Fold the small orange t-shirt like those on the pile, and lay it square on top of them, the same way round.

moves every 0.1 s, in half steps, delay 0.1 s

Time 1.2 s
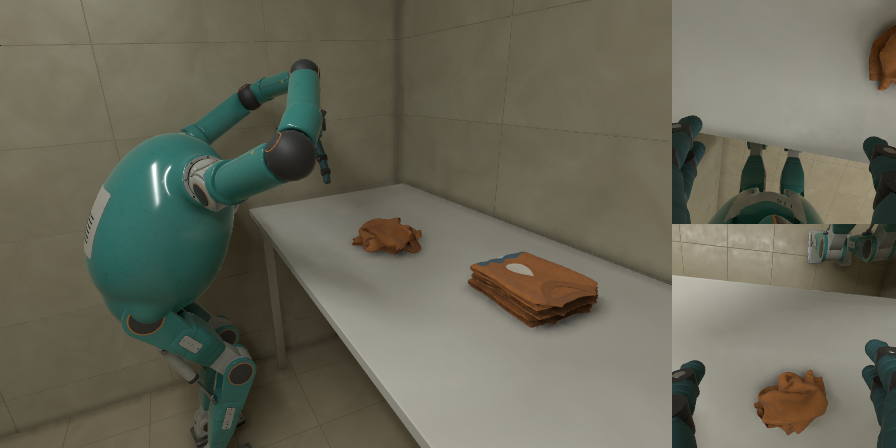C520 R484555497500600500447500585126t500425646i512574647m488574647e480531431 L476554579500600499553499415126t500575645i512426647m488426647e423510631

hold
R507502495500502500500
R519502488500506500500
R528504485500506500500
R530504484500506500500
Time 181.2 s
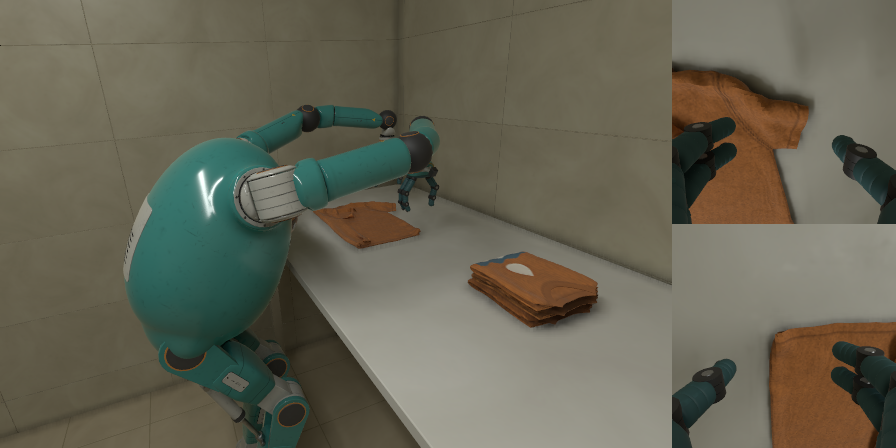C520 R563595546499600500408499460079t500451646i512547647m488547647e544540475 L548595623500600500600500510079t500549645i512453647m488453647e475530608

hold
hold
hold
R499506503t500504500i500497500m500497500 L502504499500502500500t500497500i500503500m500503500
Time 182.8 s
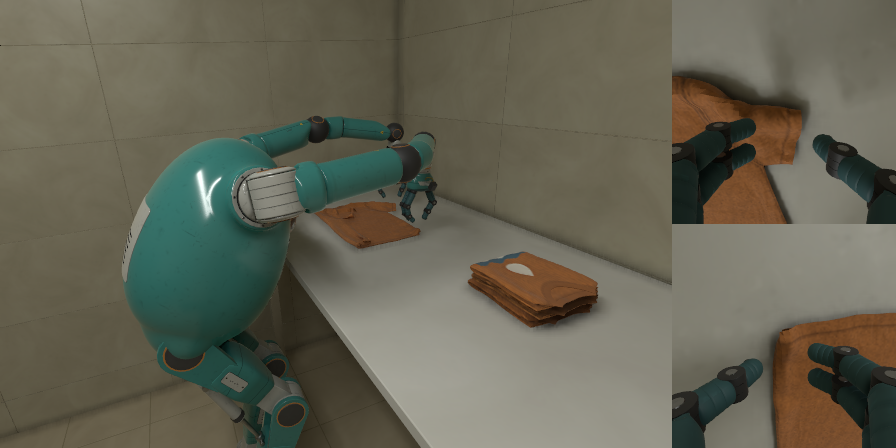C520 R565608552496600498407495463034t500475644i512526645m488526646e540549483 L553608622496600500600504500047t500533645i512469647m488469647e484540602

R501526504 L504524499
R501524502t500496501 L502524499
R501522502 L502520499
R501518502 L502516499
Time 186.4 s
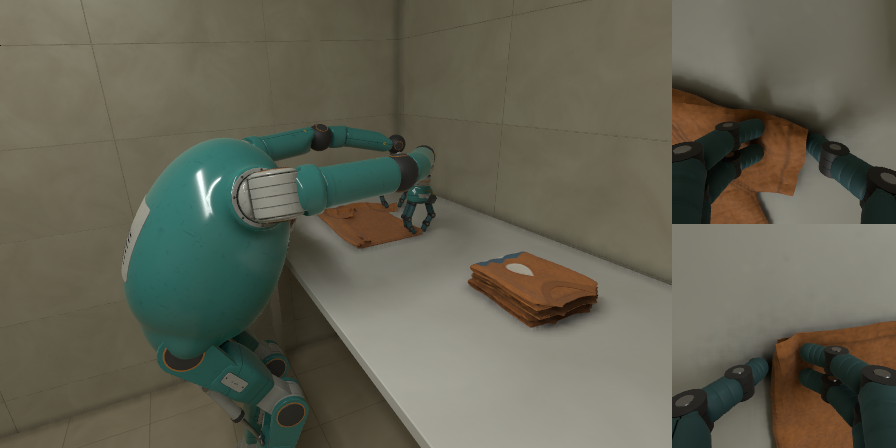C520 R565618552496600498407495463023t500479646i512520646m488519647e539554485 L554618621495600500600505499032t500526646i512477647m488477647e486546600

Rt500505500i500496500m500495500 Lt500495500i500505500m500506500
Rt500505500i500496500m500495500 Lt500495500i500505500m500506500
Rt500505500i500496500m500494500 Lt500495500i500505500m500506500
R500506500t500505500i500496500m500494500 Lt500495500i500505500m500506500
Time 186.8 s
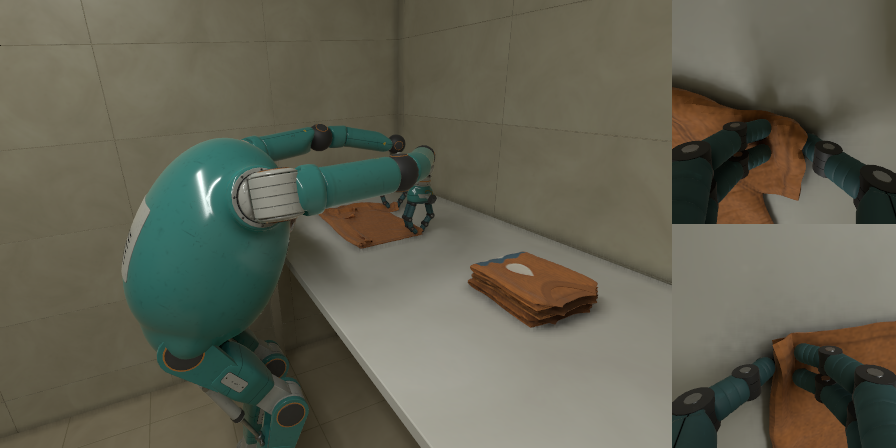C520 R565618552496600498407495463013t500485645i512516646m488514647e539554485 L554618621495600500600505499021t500520646i512482647m488483647e486546600

Rt500505500i500496500m500494500 L500506500t500495500i500505500m500506500
Rt500505500i500496500m500494500 Lt500495500i500505500m500506500
Rt500505500i500496500m500494500 Lt500495500i500505500m500506500
Rt500505500i500496500m500494500 L501508502t500495500i500505500m500506500
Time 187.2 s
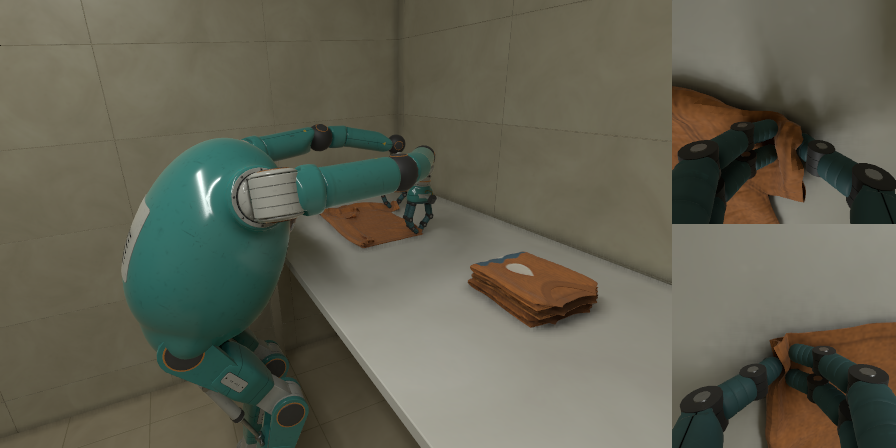C520 R565618552495600498407495463002t500490646i512511646m488508647e539555485 L553618621495600500600505499009t500515646i512488647m488489647e486546600

Rt500506499i500495500m500499499 Lt500494500i500505500m500506500
Rt500507499i500495500 Lt500494500i500505500m500506500
R503506501t500502499i500495500m500499499 L502506499t500494500i500506500m500506500
Ri500494499 Lt500498499i500507499m500502499
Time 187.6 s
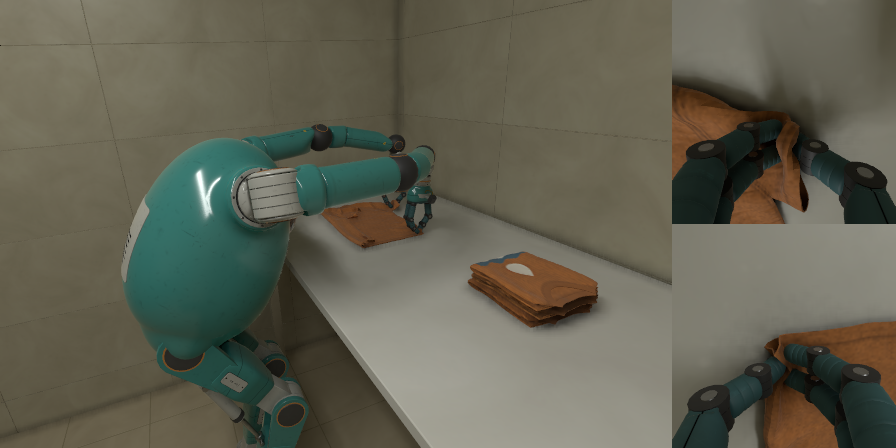C520 R565618552495600498407495463000t500493646i512508647m488507647e539554485 L554617621495600500600505499001t500511647i512491647m488494648e486546600

Rt500503499i500498499m500498499 Lt500495498i500503498m500504498
R500504500t500513494i500492496m500492496 Lt500486493i500510495m500511495
Rt500522488i500485492m500485492 L501506502t500476488i500517492m500518492
Rt500527484i500480490m500480490 Lt500471483i500522489m500523488
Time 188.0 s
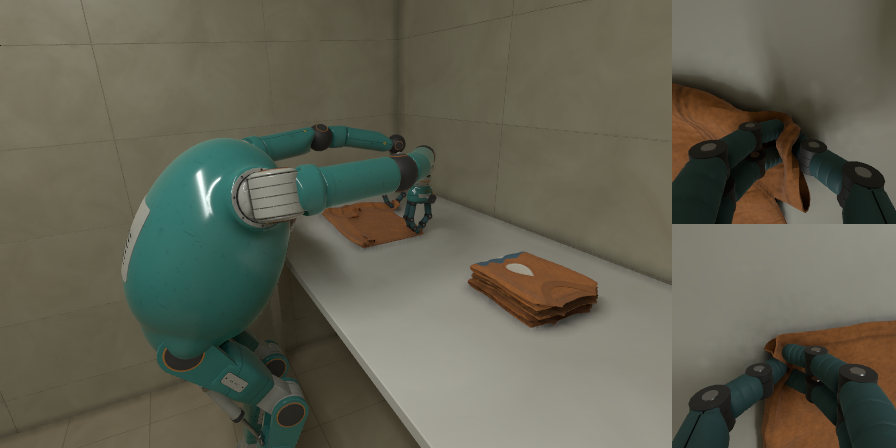C520 R565618552495600498407495463000t500494646i512506647m488507647e539554485 L554617621495600500600505499000t500510646i512492647m488496647e486546600

Rt500526484
R500504500i500481490 Lt500473484
R503506501
L500506500
R500504500
hold
